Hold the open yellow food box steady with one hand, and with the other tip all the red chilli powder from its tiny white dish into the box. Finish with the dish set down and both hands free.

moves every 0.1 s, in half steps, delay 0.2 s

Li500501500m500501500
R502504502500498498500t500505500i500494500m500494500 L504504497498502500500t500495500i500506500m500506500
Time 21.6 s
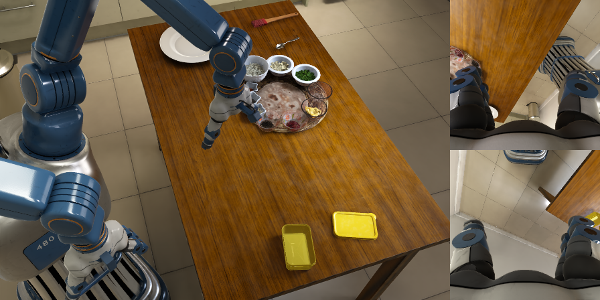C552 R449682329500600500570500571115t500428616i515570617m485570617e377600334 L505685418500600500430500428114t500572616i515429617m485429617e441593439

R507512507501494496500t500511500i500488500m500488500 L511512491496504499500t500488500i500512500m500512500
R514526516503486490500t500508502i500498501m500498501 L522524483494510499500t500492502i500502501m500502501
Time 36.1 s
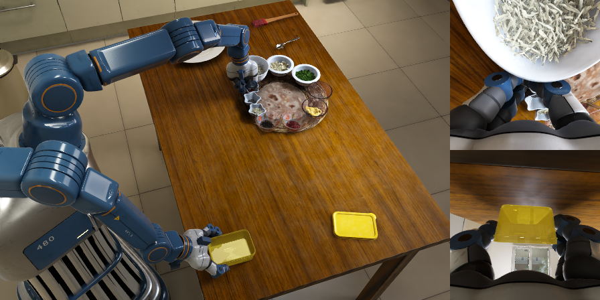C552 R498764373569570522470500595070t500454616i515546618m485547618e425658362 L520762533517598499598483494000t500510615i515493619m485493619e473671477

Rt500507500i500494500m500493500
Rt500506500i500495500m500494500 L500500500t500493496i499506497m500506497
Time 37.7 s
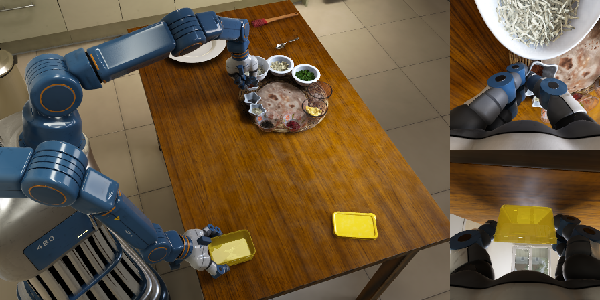C552 R498764373569570522470500595071t500454616i515546617m485547618e425658362 L520755530517598499598482494000t500508616i516495618m484494619e475662474

L489466493
L493478495
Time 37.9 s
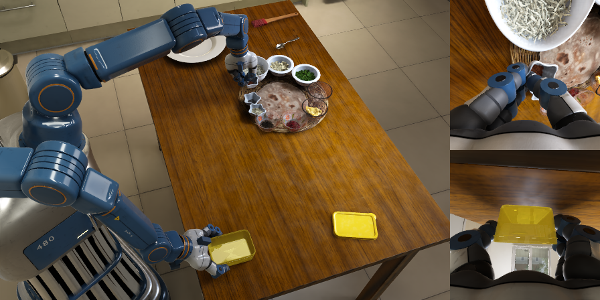C552 R498764373569570522470500595070t500454616i515546618m485547618e425658362 L519750529518598499598482494000t500508616i516495618m484494619e476658472

Rt500506500 L496490498
Lt500490493m502511494
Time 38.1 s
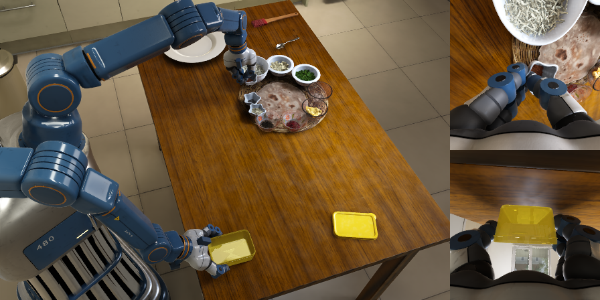C552 R498764373569570522470500595070t500454616i515546618m485548618e425658362 L517745528518598499598482494000t500508616i516495618m484494619e476653471

hold
L500498500
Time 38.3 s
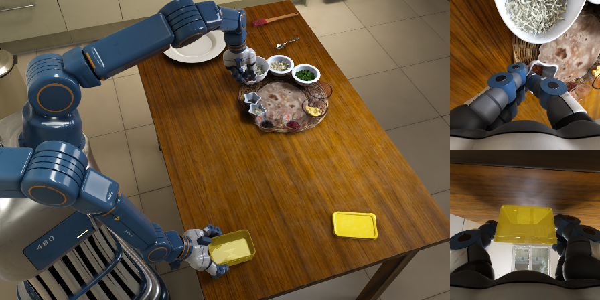C552 R498764373569570522470500595070t500454616i515546618m485547618e425658362 L517745528517598499598483493000t500508616i516495618m484494619e476652470

hold
hold
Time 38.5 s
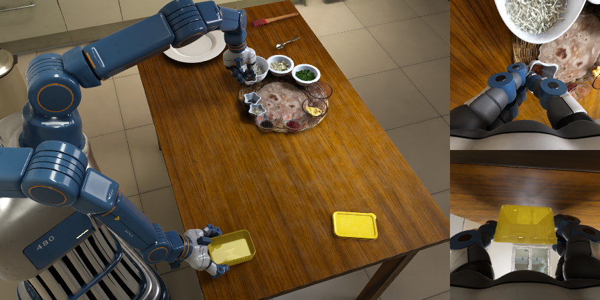C552 R498764373569570522470500595071t500454616i515546618m485547618e425658362 L517745528517598499598483494000t500508616i516495618m484495618e476652470

hold
hold
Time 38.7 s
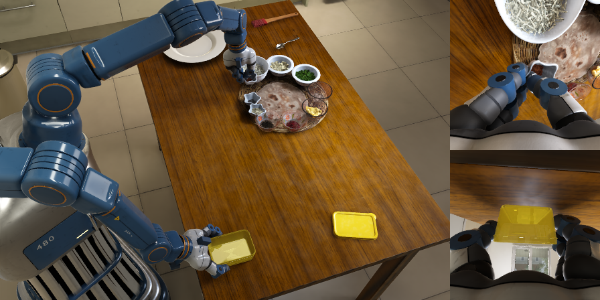C552 R498764373569570522470500595071t500454616i515546618m485547618e425658362 L517745528517598499598483493000t500508616i516495618m484495618e476652470

Li497509495m503510495
L499500496500498500500
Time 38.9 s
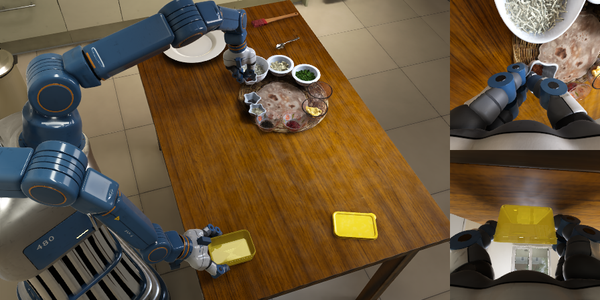C552 R498764373569570522470500595071t500454616i515546618m485547618e425658362 L517745528517598499598483494000t500508616i516495618m484495618e476652470

L498498484
L498498466498494500500
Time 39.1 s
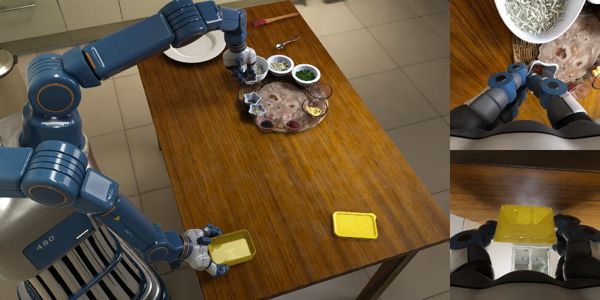C552 R498764373569570522470500595071t500454616i515546618m485547618e425658362 L517745528517598499598483494000t500508616i516495618m484494619e476652470

L497498441496490501500
L496498421492488503500
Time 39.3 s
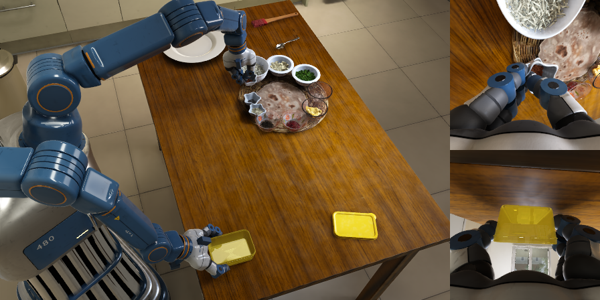C552 R498764373569570522470500595071t500454616i515546618m485547618e425658362 L517745526517598499598483495000t500508616i516495618m485494619e476651469

L494496406490486503500
L493496396488486502500
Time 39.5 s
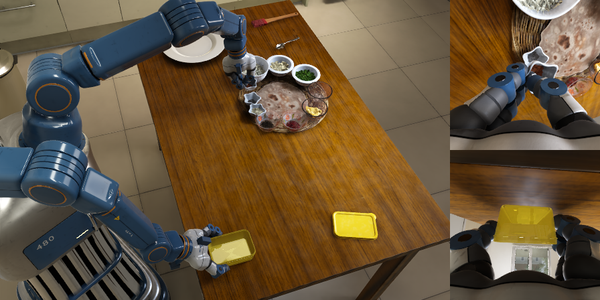C552 R498764373569570522470500595071t500454616i515546618m485547618e425658362 L517745520517599498599483499000t500508616i516495618m485494619e477647465

L493496394487486504500
L495498395485484506500
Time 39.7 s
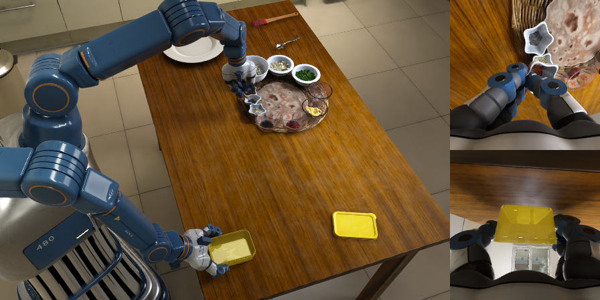C552 R498764373569570522470500595071t500454616i515546618m485547618e425658362 L516744507516598494599484506000t500508615i516495618m485494619e478643460

L495498395483484506500
L493498396483486506500
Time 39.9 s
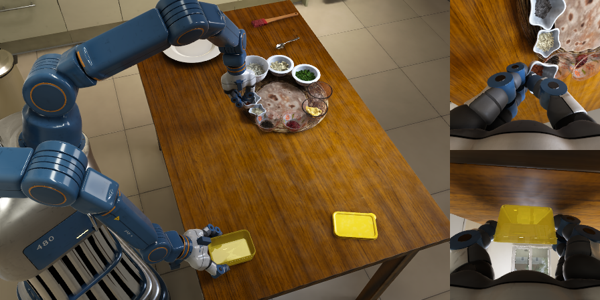C552 R498764373569570522470500595071t500454616i515546618m485547618e425658362 L516744495515598490598486512000t500508615i516495618m485494619e478638454

L493498396483486508500
L495498395481486508500
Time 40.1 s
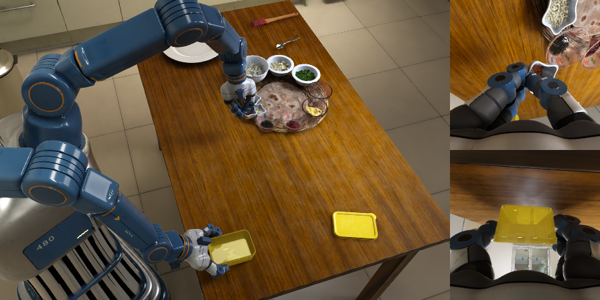C552 R498764373569570522470500595071t500454616i515546618m485547618e425658362 L515744486514598486598488518000t500508615i516495618m484494619e478635450

L495498395479486509500i496509495m504511494
L493500396479488509500
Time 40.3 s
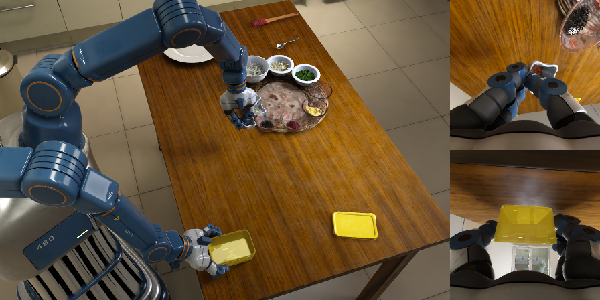C552 R498764373569570522470500595071t500454616i515546618m485547618e425658362 L514744472512597479597494525000t500508615i516495618m485494619e478632445

L493500396481488510500
L493500394478488511500
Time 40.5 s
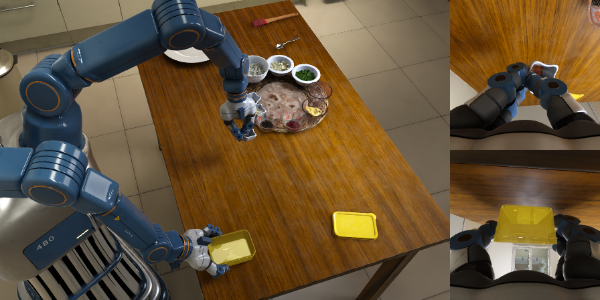C552 R498764373569570522470500595071t500454616i515546618m485547618e425658362 L514744463510596473596498529000t500508615i516495618m485494619e478630441

L493500394478488511500
L495500397478488513500
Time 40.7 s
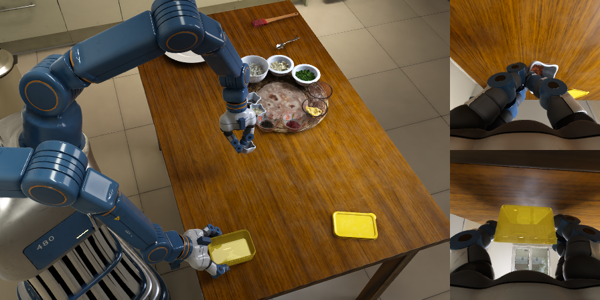C552 R498764373569570522470500595071t500454616i515546618m485547618e425658362 L513744448508593465594505535000t500508616i516495618m485494619e477629438

L495500397476488513500
L493500396476488513500
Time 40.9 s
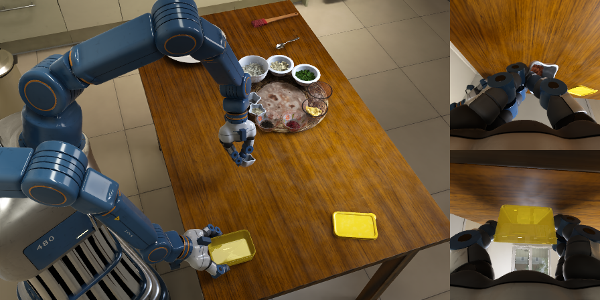C552 R498764373569570522470500595071t500454616i515546618m485547618e425658362 L513744437505590458591513539000t500508616i516495618m485494619e478629435

L493500396476490515500
L493502394476490515500e508520467
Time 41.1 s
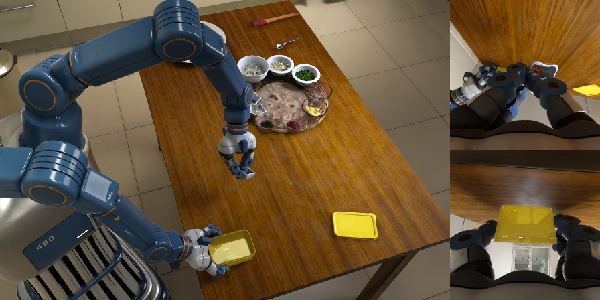C552 R498764373569570522470500595071t500454616i515546618m485547618e425658362 L512744425503586450589521541000t500508616i516495618m485494619e478630432

L495502397476490517500e508522469
L495502397476490517500
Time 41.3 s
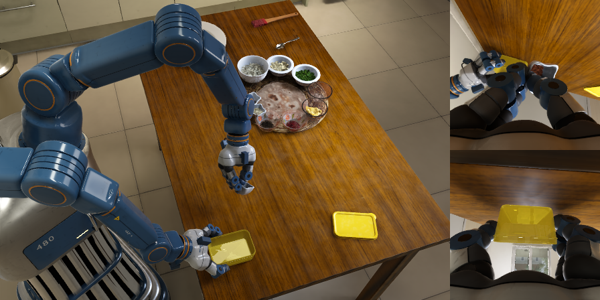C552 R498764373569570522470500595071t500454616i515546618m485547618e425658362 L511744416501583444586528542000t500508616i516495618m485494619e479631429

L495502397476492517500
L493502398475492519500
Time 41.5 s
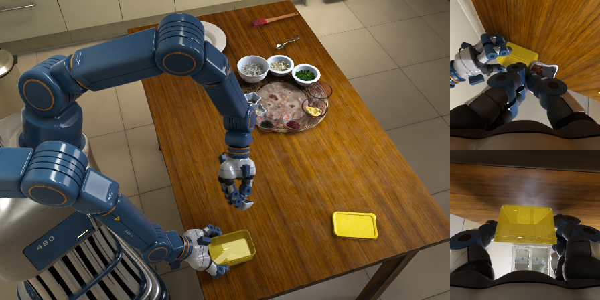C552 R498764373569570522470500595071t500454616i515546618m485547618e425658362 L511745401497576435581540542000t500508616i516495618m485494619e480634426

L494502402473494519500
L495502417472496517500
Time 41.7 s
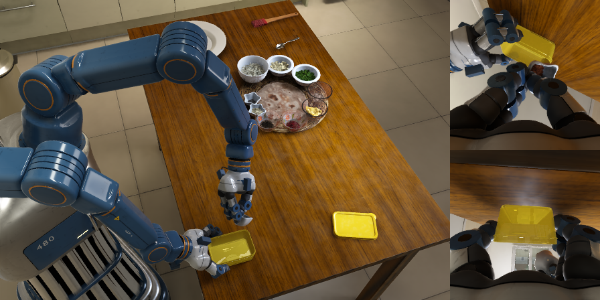C552 R498764373569570522470500595071t500454616i515546618m485547618e425658362 L510745390494569428577549541000t500508616i516495618m485494619e481637423

L497504441470496516500
L500504468468496514500
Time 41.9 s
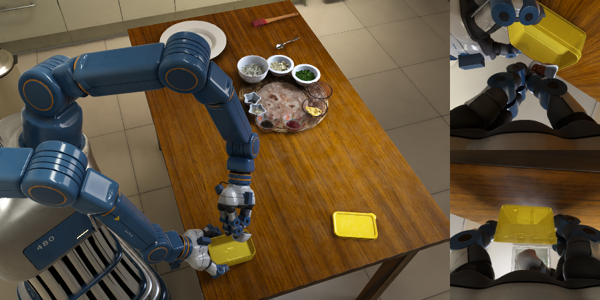C552 R498764373569570522470500595071t500454616i515546618m485547618e425658362 L510745379491561421572559537000t500508616i516495618m485494619e482641421

L501502492466498510500
L503500508467500508500
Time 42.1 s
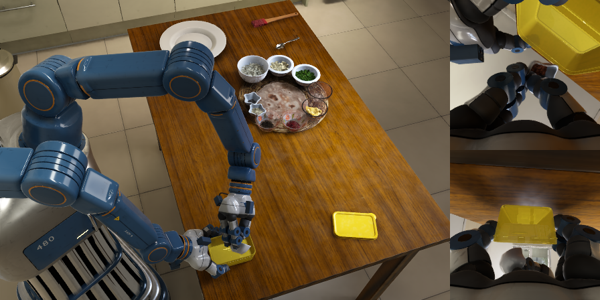C552 R498764373569570522470500595071t500454616i515546618m485547618e425658362 L509746373488550414568567530000t500508616i516495618m485494619e484646421

L502500514469500508500i495509495
L502500514469500508500
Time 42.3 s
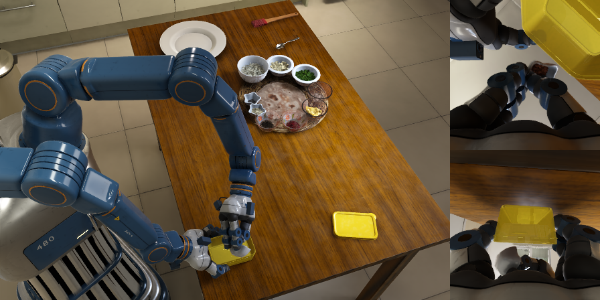C552 R498764373569570522470500595071t500454616i515546618m485547618e425658362 L510746373488542410566571524000t500508616i516495618m485494619e485653423

L502500512469500506500
L502500512471500506500
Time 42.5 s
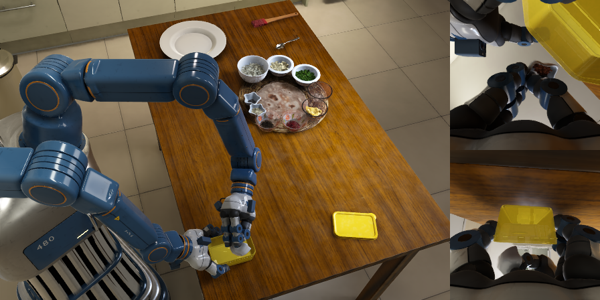C552 R498764373569570522470500595071t500454616i515546618m485547618e425658362 L510746375486527405563577513000t500508616i516495618m485494619e486659427

L502498512471500508500
L502496512471500508500
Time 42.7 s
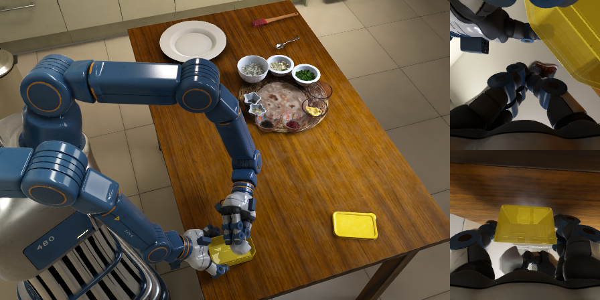C552 R498764373569570522470500595071t500454616i515546618m485547618e425658362 L510746376485516402561579504000t500508616i516495618m485494619e487666430

L502494512471500506500
L502490512471498506500
